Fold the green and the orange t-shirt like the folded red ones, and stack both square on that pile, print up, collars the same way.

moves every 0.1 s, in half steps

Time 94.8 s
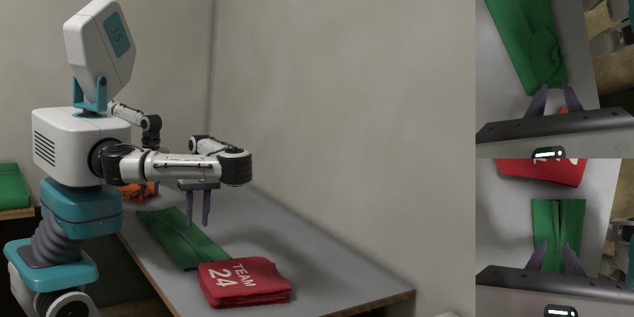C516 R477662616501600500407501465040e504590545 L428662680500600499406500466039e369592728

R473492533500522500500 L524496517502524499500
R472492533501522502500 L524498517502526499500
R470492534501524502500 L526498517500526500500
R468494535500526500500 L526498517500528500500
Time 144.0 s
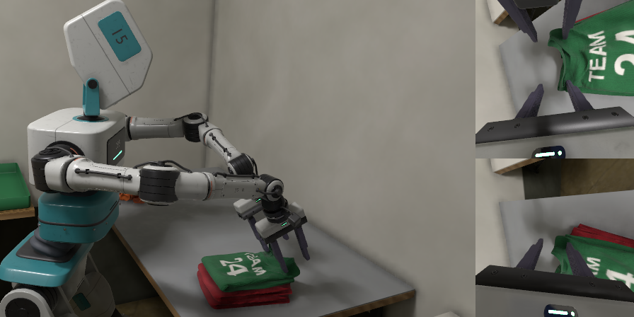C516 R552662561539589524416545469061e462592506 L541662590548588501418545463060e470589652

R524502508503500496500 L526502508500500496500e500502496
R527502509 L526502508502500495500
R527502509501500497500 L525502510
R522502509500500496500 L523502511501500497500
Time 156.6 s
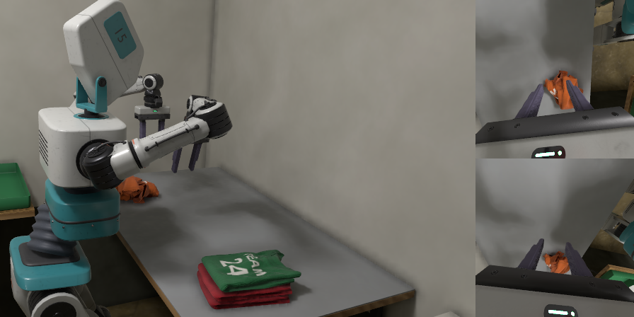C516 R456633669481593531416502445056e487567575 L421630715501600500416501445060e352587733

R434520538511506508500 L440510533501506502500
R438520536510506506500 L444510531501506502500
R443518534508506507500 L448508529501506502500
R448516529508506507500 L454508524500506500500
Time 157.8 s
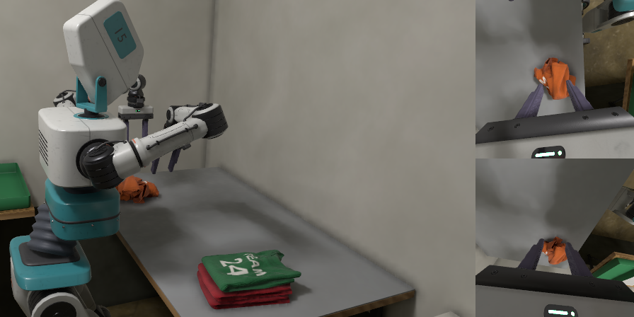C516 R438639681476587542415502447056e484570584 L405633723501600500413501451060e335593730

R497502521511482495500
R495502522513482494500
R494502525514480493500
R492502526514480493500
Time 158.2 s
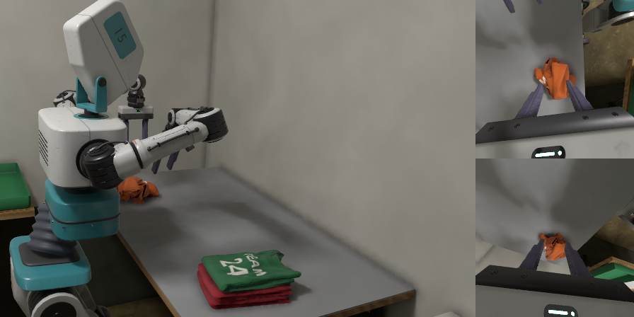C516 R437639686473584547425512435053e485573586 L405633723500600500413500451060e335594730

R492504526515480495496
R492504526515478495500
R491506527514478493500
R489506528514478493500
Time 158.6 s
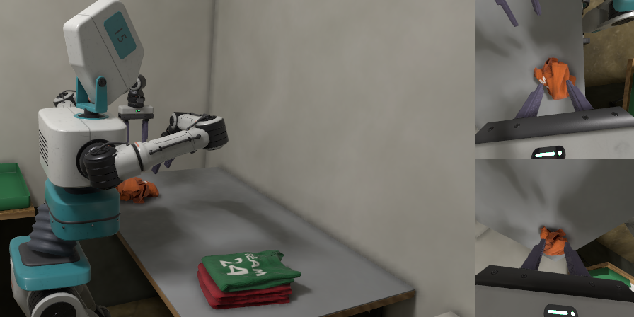C516 R435640691469580551435522427049e485580588 L405633723500600500413500451060e335594730

R489506528517476494500
R489506528517476494500
R489508528516478492496e496524515
R484508527516478492500
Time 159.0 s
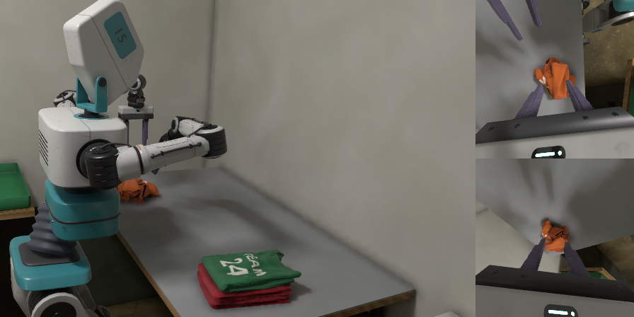C516 R432642698463575555452535419049e485586592 L405633723500600500413500451060e335594730

R484508527517476494494
R486508527517476494500
R485510525518476491500
R483510526519478489500
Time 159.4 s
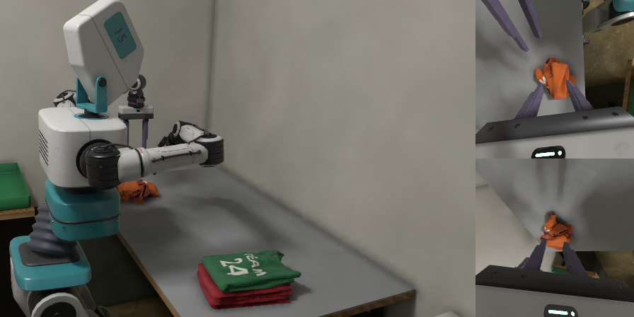C516 R429644704457570557470548418043e484594595 L405633723500600500413500451060e335594730

R483510526519480489500
R483512526519482489500
R486514527519482489500
R483514526519482489500
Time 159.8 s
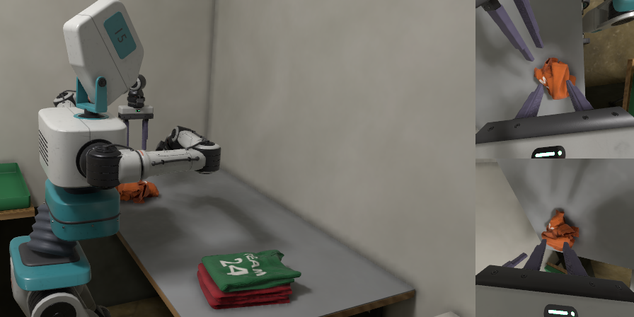C516 R425647709454566560487561422043e482601599 L405633723501600500413501451060e335594730

R485514525519484489500e487524515
R484516523519484489500e487522515
R484518521517482490497e486526513
R484516521515484490500
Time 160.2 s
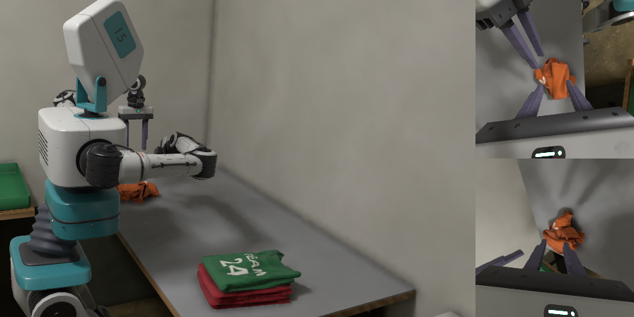C516 R422650715451561562502572431043e479607602 L405633723500600500413500451060e335594730

R484514521515484490500
R485516520515486490500
R484516519515486490500
R484514519515486490500
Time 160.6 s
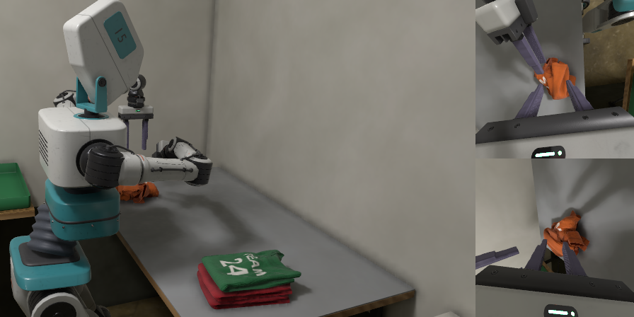C516 R418653719448558563515579441040e475613605 L405633723501600500413500451060e335594730

R485512516512488492500
R493508508507494497500
hold
hold
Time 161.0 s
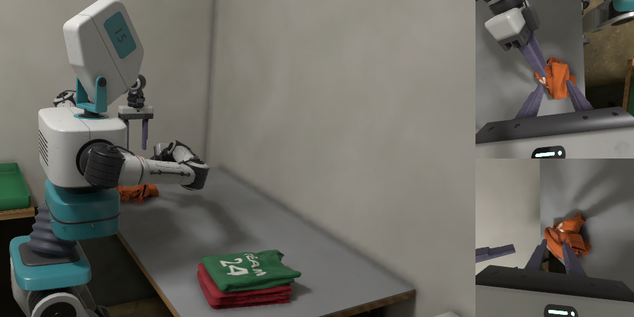C516 R416655721446556564521582447040e473616606 L405633723500600500413500451060e335594730

R500500500
hold
R504500500 B500500502
R506500499 L496500500500498500500 B500500505
R508500498500502500500 L490500503 B500500509
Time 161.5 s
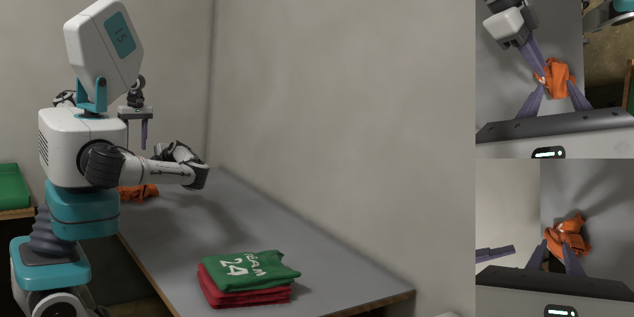C516 R417655721446556563521582447040e473616606 L404633723500600500413500450060e334594729

R509500496 L487500504500498500500 B500500513
R513500496500504500500 L486500502500496500500 B500500516
R518500496500506500500 L487500502 B500500518
R523500493500506500500 L489498501500498500500 B500500520
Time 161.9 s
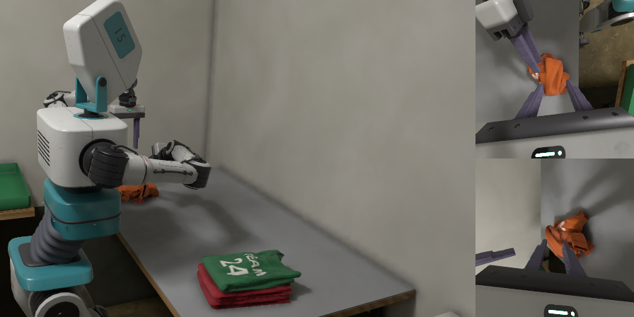C516 R414655722445555562522582447040e474616609 L395633725500600500417500444060e326595726

R527500492500506500500 L492498502 B500500521
R531500490499506498500 L494500501500498500500 B500500521
R531500492500506500500 B500500521
R533500491500508500500e522490481 L500500500 B500500520
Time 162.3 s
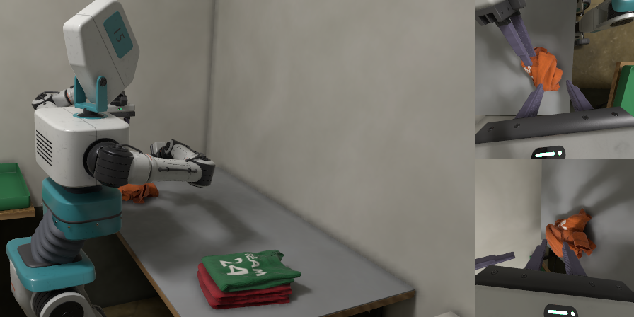C516 R412655722444556561524582447040e478615611 L385633726501600500422501438060e316595722

R531500492500508500500e522488481 L503500501 B500500518
R531500492500506500500e520490482 L504500500 B500500515
R530502492500506500500e518492482 L508500498498502501500 B500500513
R525500492500506500500e515494486 L511500499 B500500510
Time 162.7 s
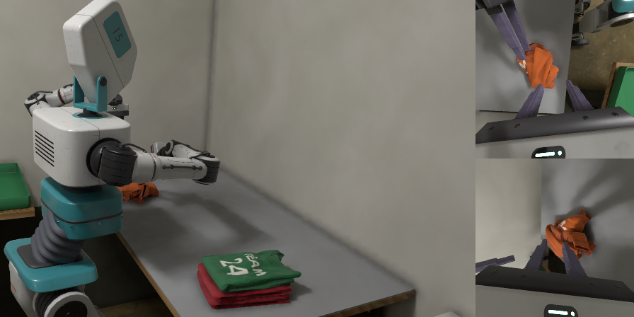C516 R413655722444556562523582447040e482613612 L380633726501600500424500434060e311595719

R520500495 L512500501500504500500 B500500506
R515500495500504500500 L513500500
R515500495 L515500499500504500500
R512500497500502500500 L513500498
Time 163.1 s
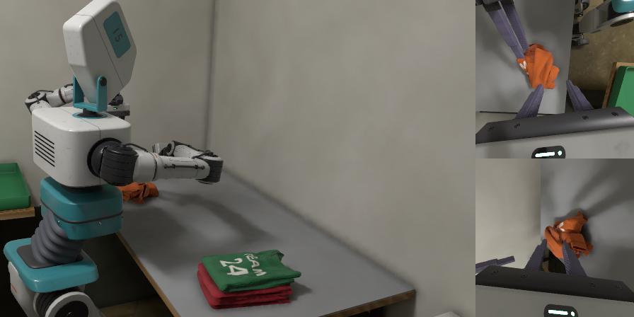C516 R416655722446556563522582447040e484612611 L382632726500600500423500436060e312594720

R505500497
hold
L500500500
hold
hold
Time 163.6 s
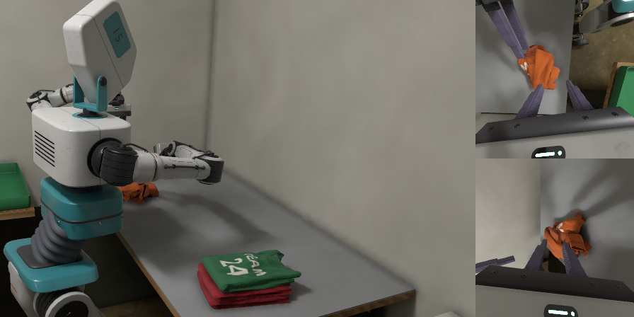C516 R416655721446556563522582447040e484613611 L382633726500600499423500436060e313594720

R495504504505502502500
R492508511508502503500
R493512512511502504500
R491512513513504505500
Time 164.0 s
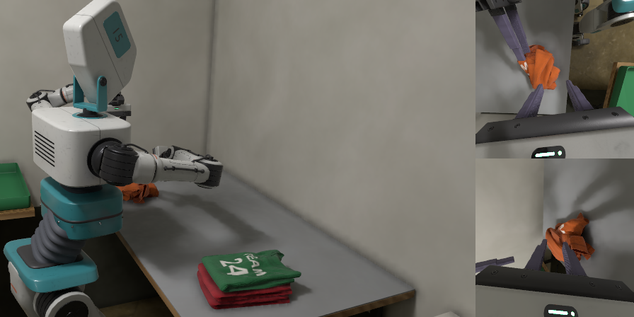C516 R415657723446551567520585451040e484616610 L382633726500600499423500436060e313594720

R491514513513504505500
R489514514513504505500
R489516514
R490518511
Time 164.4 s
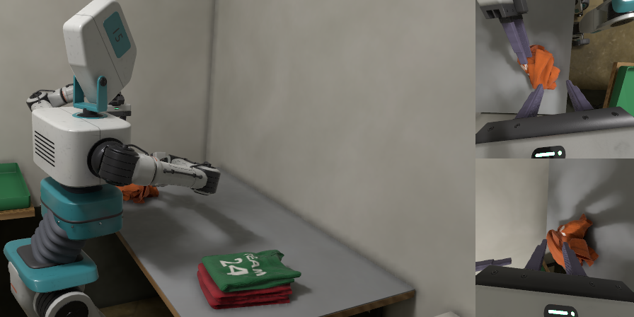C516 R412660726446543572516589458040e482621610 L382633726500600500423500436060e313594720

R490522511
R490522511
R488516512
R489510514
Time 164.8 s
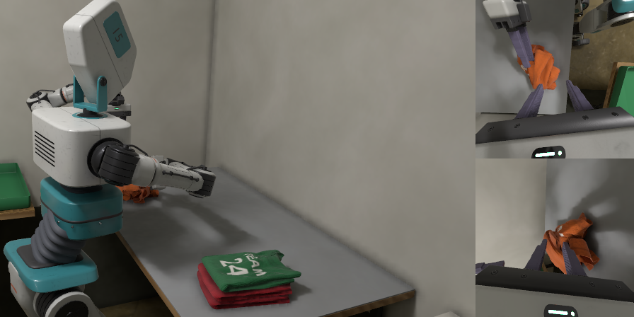C516 R410664728446543572516589458040e478625612 L382633726500600500423500436060e313594720

R490506516
R488504517
R489502519
R487502519
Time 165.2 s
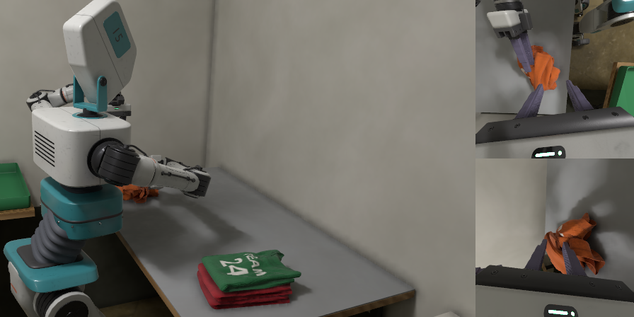C516 R407665733446544572516589458040e474626615 L382633726500600500423500436060e313594720

R488502517
R490500516
R494500510
hold
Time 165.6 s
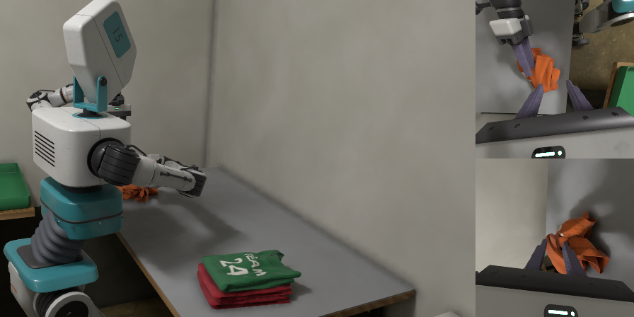C516 R405665735446544572516589458040e470627618 L382633726500600500423500436060e313594720

hold
hold
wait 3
L509504523497502499493
L518508542496506497485
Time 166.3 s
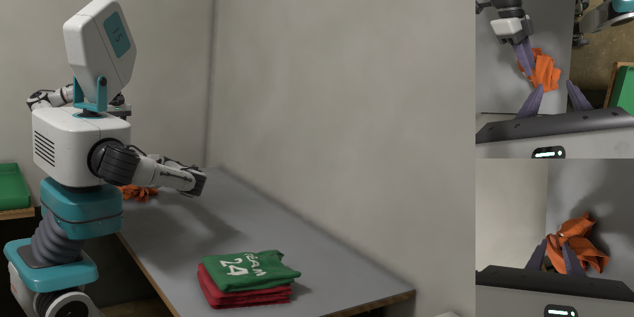C516 R405665735446544572516589458040e471627618 L383633727501600499423500436060e314594720

R501500502 L523512553496508497500
L523516553496508495476
L523520553496508495500
L522524551496510495483
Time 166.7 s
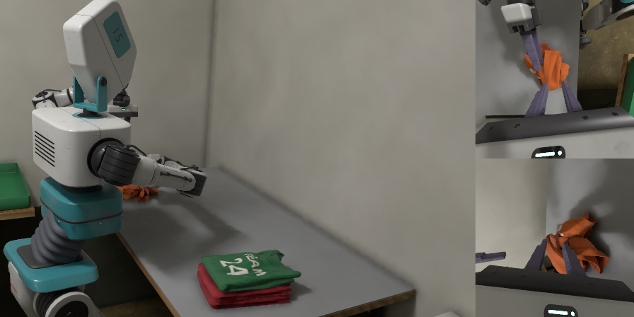C516 R406665735446544572516589458040e470627618 L388636739503600494419499441036e318593723

L521528548496510495500
L517532541496510495490
L515534531496510495500
L513536523496508495500
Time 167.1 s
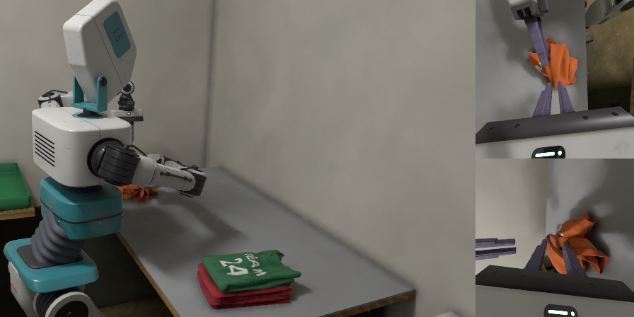C516 R406665735446544572516589458040e470627618 L392643748506599490415499448017e322594724

L506538513496506497500
L501540506499504498500
L502544504
L501550502500500500497
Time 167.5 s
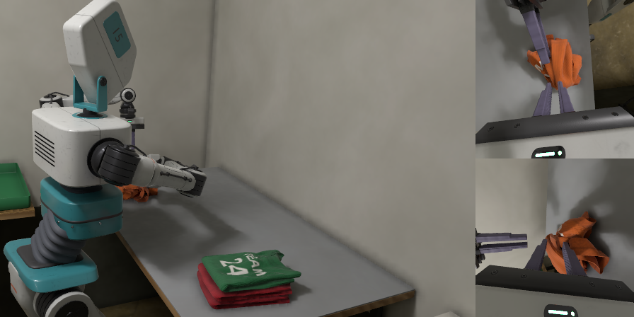C516 R406665735446544572516589458040e470627618 L393652750506599488413500451017e322596725

L501552502
L499554503
L498552501
L500546500
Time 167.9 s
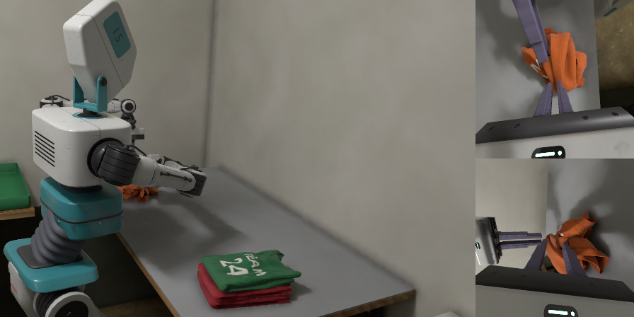C516 R406665735446544572516589458040e470627618 L393664750506599487413499451014e322598725

L500526500
L500508500
hold
hold
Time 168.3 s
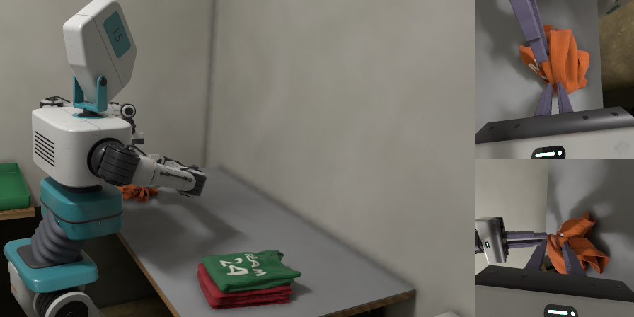C516 R406665735446544572516589458040e470627618 L393667750506599488413499451014e322599725

R497500504
R495500509501500502500
R492500511
R492500511e489496510
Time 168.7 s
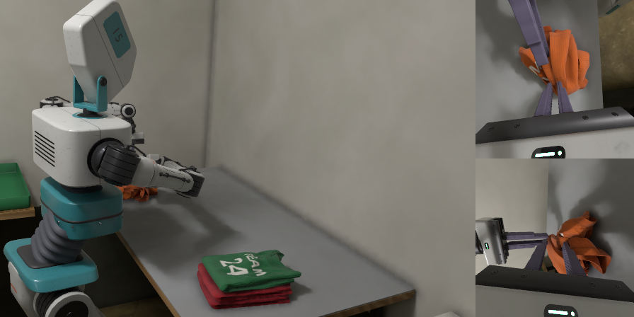C516 R404665737446543572515590458040e469628619 L393667750506599488413499451014e322599725

R493498512 Le499494498
R493500512
R491500513
R493500512
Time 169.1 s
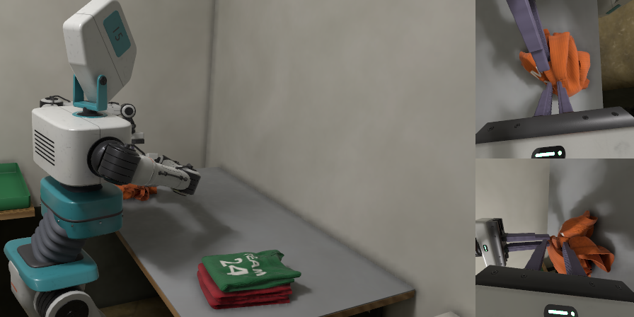C516 R403665740446543572515590458040e465627621 L393667750506599488413499451014e322598725

R494500512
R494500510
R496500506502500499500
hold
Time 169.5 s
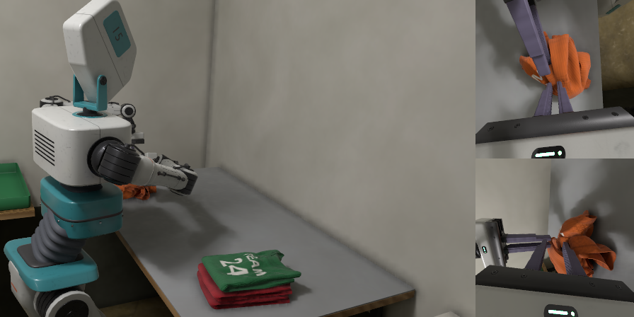C516 R402665741446543572515590459040e463627622 L393667750506599488413499451014e322598725

R500500500
hold
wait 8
L499506503496500495500
L499512507492500493500
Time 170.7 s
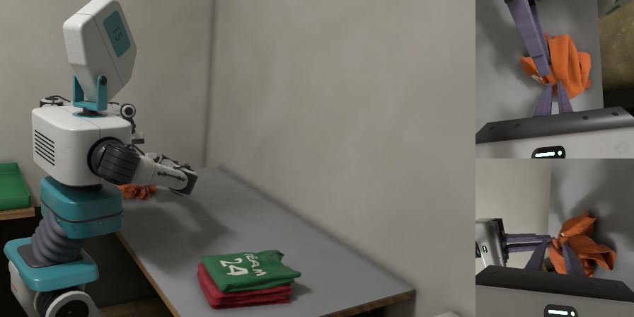C516 R402665741446543573516590459040e463627622 L393667750508599486413500451014e321598724

L498514505488500493500
L500514504486500493500
L501512502485500492500
L502512499487500491500
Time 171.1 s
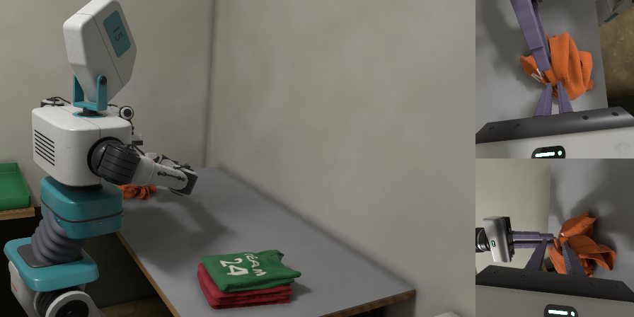C516 R402665741446543573516590459040e463627622 L393670751513596476413500451014e322599725

L502510499487500491500
L503508496485500492500
L503506496
L505504496
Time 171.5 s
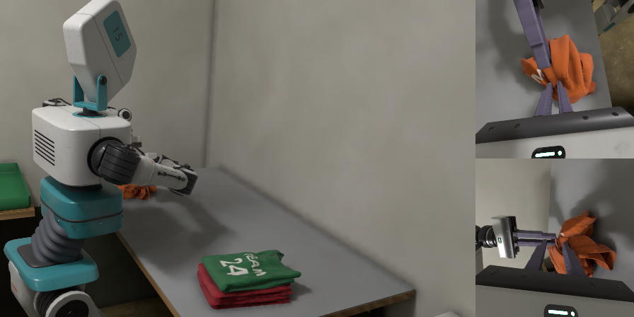C516 R402665741446543573516590459040e463627622 L393672751519593468413500451014e323601725

L506504490500500500500
L507504486
L508502485
L510502484
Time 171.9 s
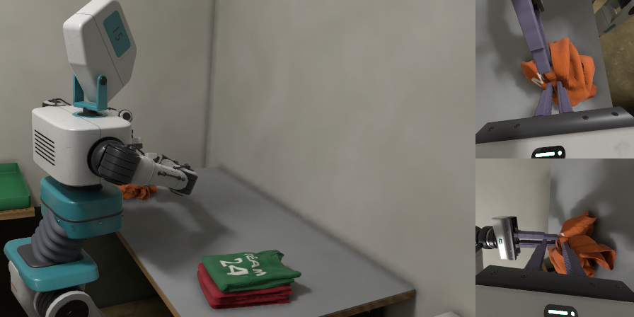C516 R402665741446543573516590459040e463627622 L395673748519593468413500451014e323601725

L509502482
L507500483
hold
L503500496
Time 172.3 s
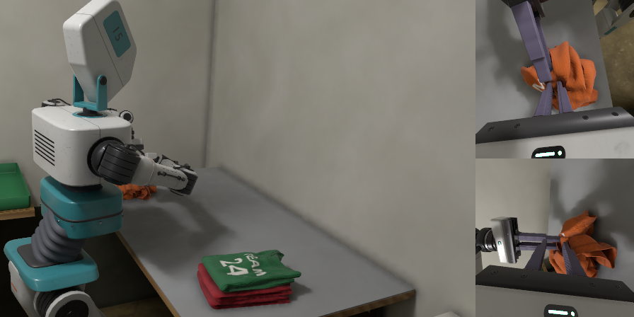C516 R402665741446543573516590459040e463627622 L397673745519593468413500451014e322601725

hold
hold
L500500500
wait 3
R499500503502502499500
R497500504505504496500
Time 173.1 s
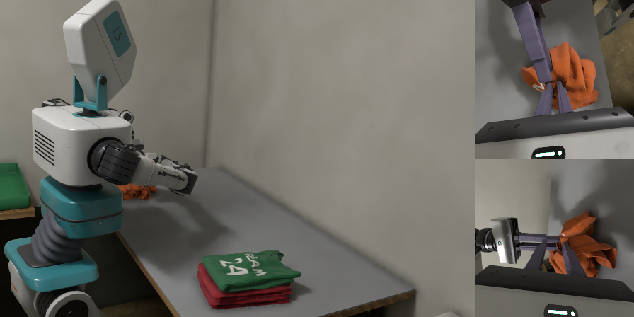C516 R402665742447542573516590459040e463627622 L397673745519593468413500451014e323601725

R495500504507506492500
R496498506507506492500
R496498506507508492500
R495498504507508492500
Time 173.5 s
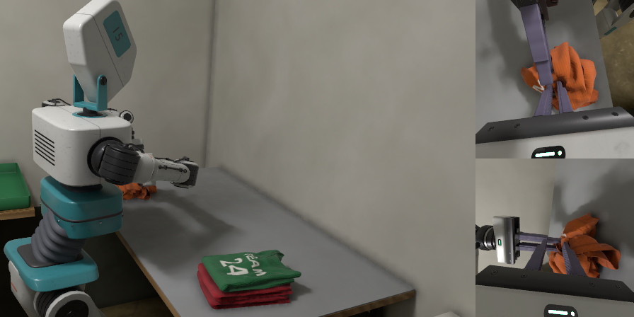C516 R401665743454541579520591464040e464622624 L397673745519593468413500451014e323601725

R492500502506504495500
R495500503505504496500
hold
R501500502502502499500
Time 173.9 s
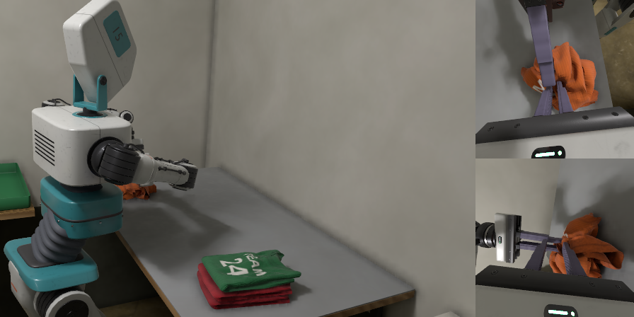C516 R400665743457540581521592466040e463624623 L397673745519593468413500451014e323601725

hold
hold
hold
hold
L501500497496500497500
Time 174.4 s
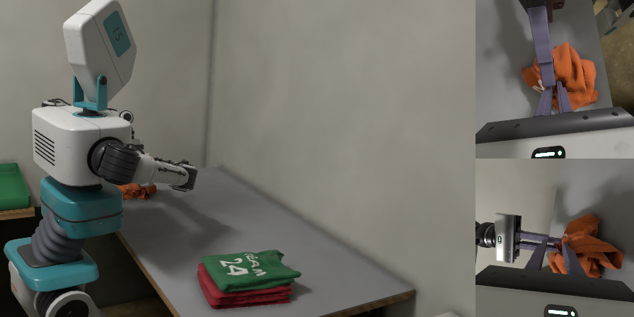C516 R400665743457540581521592466040e463624623 L397673745519593467413500451014e323601725

L503500496490500494500
L503500496488500493500
L503500496488500493500
L502500495488500494500
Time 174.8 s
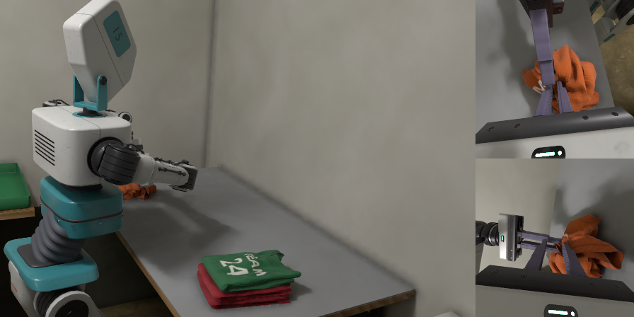C516 R400665743457540581521592466040e463624623 L397673744523588460413500450014e323602725

L502500495491500495500
L503500496494500496500
hold
hold
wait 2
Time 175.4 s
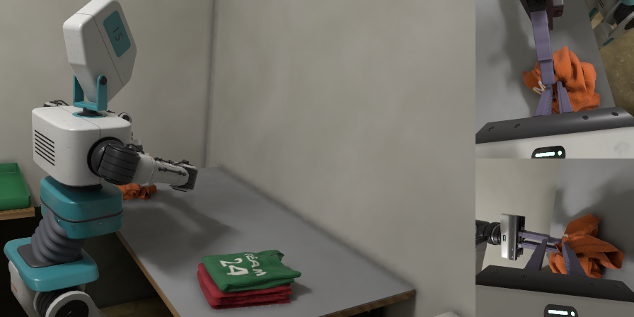C516 R400665743457540581521592466040e463624623 L397673744525586456413500451014e324602725

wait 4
R500502500500500500493
R502504499500500500487
R502508499
R501508497500500500480
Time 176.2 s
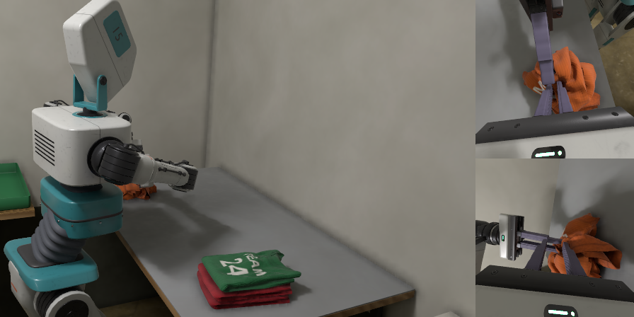C516 R400666743457540581521592466040e463625623 L397673744525586456413500451014e324602725

R501508497
R501506497500500500493
R501508497
R501508497500500500494
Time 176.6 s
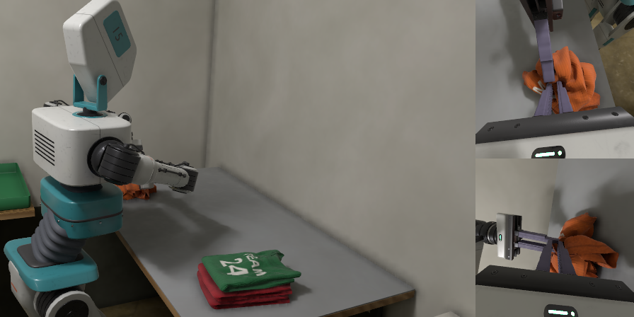C516 R401667742457540581522592466007e464626622 L397673744525586456413500451014e324602725

R501508497
R502506499
R502504499
hold
hold
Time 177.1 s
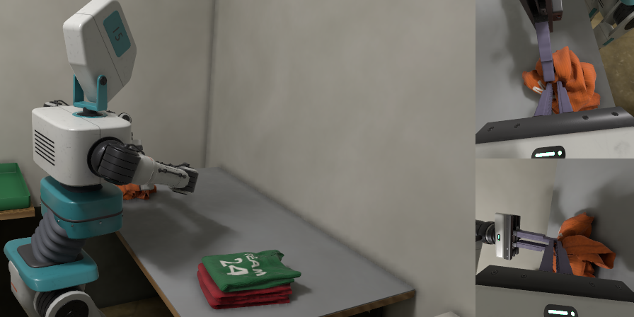C516 R401668742457540581521592466007e464626622 L397673744525586456413500451014e324602725

R500502500500500500495
hold
hold
R498500501
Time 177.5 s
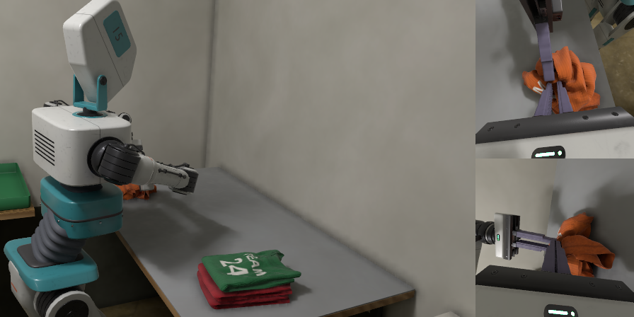C516 R401669742457540581521592466002e464627622 L397673744525586456413500451014e324602725

hold
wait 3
L494480512503500501500
L487458524
R500500500 L482446528504500503500
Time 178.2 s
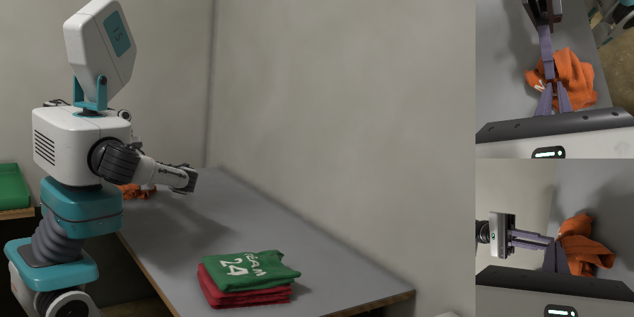C516 R401668742457540581521592466002e464627622 L396669746525587457413501451014e324601725

Re501500502 L485442525504500503504e503480501
L493438519506500504500
L499436512507500505509
L508434507507500505500
